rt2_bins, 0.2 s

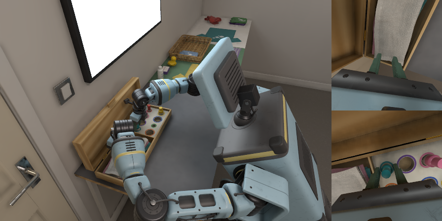R 684 -61 51, 20 1 -98, 1 -100 -1, 38. L 625 208 116, 24 0 -97, -97 -1 -24, 31. Base. Camera 205 697 899, 28 -71 -64, -93 -36 -2

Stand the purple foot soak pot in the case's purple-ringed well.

0 127 128 141 128 128 128 168 128 128 128 128 128 128 184 128 128 128
